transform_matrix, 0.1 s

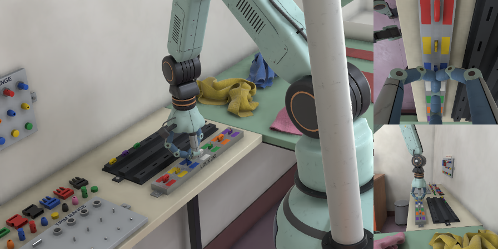R 354 -218 38, 0 0 -100, 69 -72 0, 0, tips 0 -8 133, 7 4 133, -7 4 133. Base. Camera -176 1067 855, 34 -82 -46, -94 -34 -7
matrix: 0.722 0.692 0.003 0.354 0.692 -0.722 -0.003 -0.218 0.000 0.004 -1.000 0.038; gripper: 0.000; thumb: 0.000 -0.008 0.133; index: 0.007 0.004 0.133; middle: -0.007 0.004 0.133
base: 0.000 0.000 0.000

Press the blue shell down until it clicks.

matrix: 0.722 0.692 0.001 0.353 0.692 -0.722 -0.002 -0.218 -0.001 0.002 -1.000 0.030; gripper: 0.004; thumb: 0.000 0.008 0.120; index: -0.014 -0.008 0.112; middle: 0.014 -0.008 0.113
